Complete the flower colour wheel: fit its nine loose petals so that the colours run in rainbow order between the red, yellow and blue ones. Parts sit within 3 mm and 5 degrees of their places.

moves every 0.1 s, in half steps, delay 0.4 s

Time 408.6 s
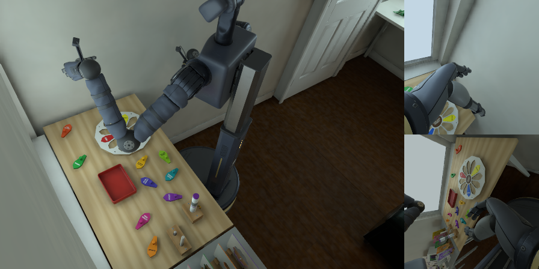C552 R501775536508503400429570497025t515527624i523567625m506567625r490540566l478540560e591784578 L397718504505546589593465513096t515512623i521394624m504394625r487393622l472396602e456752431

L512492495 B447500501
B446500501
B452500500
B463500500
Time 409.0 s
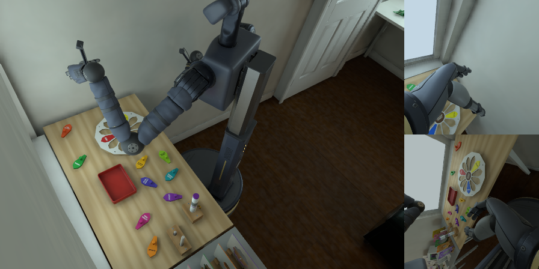C552 R508775532508503400429571497025t515527624i523567625m506567625r490540566l478540560e597784575 L404719500505546589593465513096t515512623i521394624m504394625r487393622l472396602e461752428

B478500500
B493500501
B501500506
B502500513
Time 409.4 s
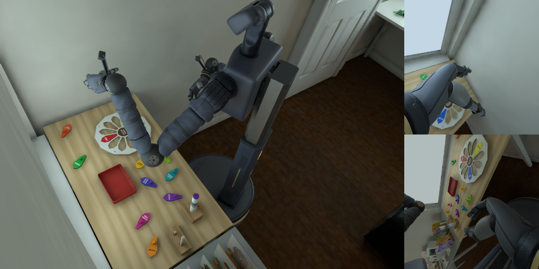C552 R528775519508504400429570497025t515527624i523567625m506567625r490540566l478540560e615784563 L425717487505545589593465513096t515512623i521394624m504394625r487393622l472396602e480752416

B500500521
L506496494 B500500528
B500500535
L501500498 B500500541
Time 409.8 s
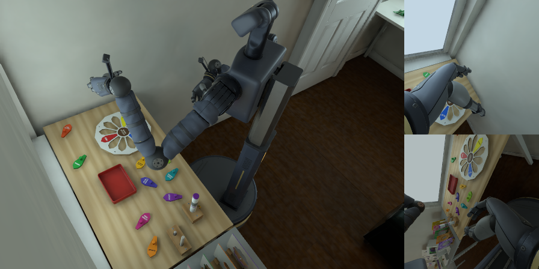C552 R529775518509503400429571496025t515527624i523567625m506567625r490540566l478540560e620784560 L426718485504546589593465514096t515512623i521394624m504394625r487393622l472396602e485752413

B500500547
B500500553
B500500559
L502498497 B500500564
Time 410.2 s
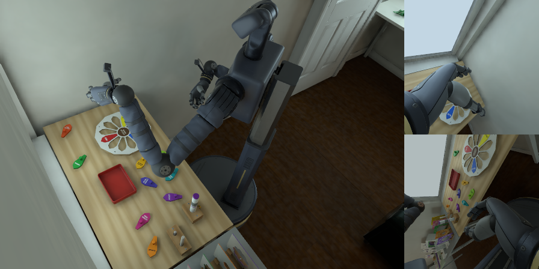C552 R528775512518503402430570490025t515527624i523567625m506567625r490540566l478539560e614784563 L429718470496545589591465522096t515512623i521394624m504394625r487393622l472396602e492752406

R501500498 B500500568
B500500572
B500500576
L503500499 B500500579
